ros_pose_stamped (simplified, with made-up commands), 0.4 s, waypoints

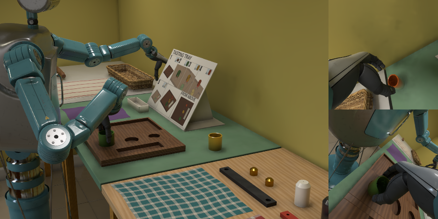R 328 -162 853, 1 1 -100, -25 97 1, 51, tips 15 10 124, 21 76 125, 4 76 125. L 646 564 892, 0 0 -100, -87 -50 0, 66, tips 15 -7 125, 21 -87 125, 4 -88 125. Base. Camera 330 -1631 1400, 14 95 -30, 99 -15 -2
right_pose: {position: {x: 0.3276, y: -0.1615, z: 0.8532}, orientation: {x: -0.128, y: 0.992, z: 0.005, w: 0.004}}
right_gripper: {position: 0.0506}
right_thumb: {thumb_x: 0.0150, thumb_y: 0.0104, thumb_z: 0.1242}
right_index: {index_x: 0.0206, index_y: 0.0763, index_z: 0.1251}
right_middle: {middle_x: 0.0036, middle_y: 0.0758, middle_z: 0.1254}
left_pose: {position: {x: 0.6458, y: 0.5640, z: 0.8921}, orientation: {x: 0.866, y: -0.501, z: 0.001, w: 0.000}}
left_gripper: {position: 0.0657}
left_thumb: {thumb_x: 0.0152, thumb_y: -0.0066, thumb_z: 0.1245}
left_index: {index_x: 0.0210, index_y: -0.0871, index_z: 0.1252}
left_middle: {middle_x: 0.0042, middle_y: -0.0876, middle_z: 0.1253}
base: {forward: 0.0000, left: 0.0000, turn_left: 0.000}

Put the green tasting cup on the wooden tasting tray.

right_pose: {position: {x: 0.3276, y: -0.1615, z: 0.8470}, orientation: {x: -0.128, y: 0.992, z: 0.005, w: 0.005}}
right_gripper: {position: 0.0358}
right_thumb: {thumb_x: 0.0164, thumb_y: 0.0302, thumb_z: 0.1215}
right_index: {index_x: 0.0202, index_y: 0.0637, index_z: 0.1230}
right_middle: {middle_x: 0.0042, middle_y: 0.0684, middle_z: 0.1231}
left_thumb: {thumb_x: 0.0154, thumb_y: -0.0067, thumb_z: 0.1245}
left_index: {index_x: 0.0210, index_y: -0.0877, index_z: 0.1256}
left_middle: {middle_x: 0.0042, middle_y: -0.0877, middle_z: 0.1253}
base: {forward: 0.0000, left: -0.0002, turn_left: 0.000}
